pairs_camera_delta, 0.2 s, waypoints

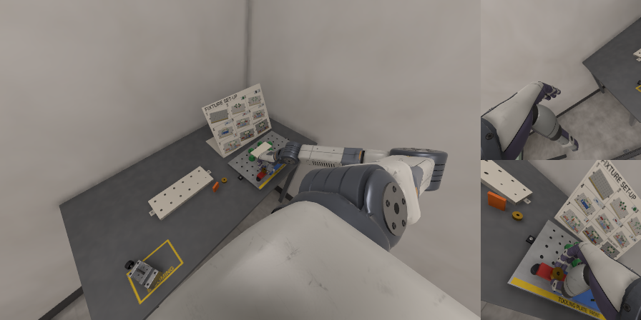R 121 47 811, 1 64 76, -65 -58 50, 23, tips 16 25 124, 24 63 125, 6 62 125, -10 40 65, -21 39 58. L -561 334 28, 0 64 77, 71 54 -45, 96, tips 15 12 123, 21 -106 124, 4 -106 125, -13 -107 122, -28 -104 102. Base. Head -45 50. Camera 720, 0 -64 -77

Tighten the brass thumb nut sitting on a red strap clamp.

R: position x=+0 y=-1 z=+0 rotation rx=+0.0 ry=+3.9 rz=+4.6 grip=-15 thumb thumb_x=+0 thumb_y=+15 thumb_z=-4 index index_x=-1 index_y=-8 index_z=-2 middle middle_x=-1 middle_y=-8 middle_z=-3 ring ring_x=+0 ring_y=+0 ring_z=-3 little little_x=+1 little_y=+0 little_z=-3 | L: position x=+0 y=+0 z=+0 | head pan=+0.1 tilt=+0.0
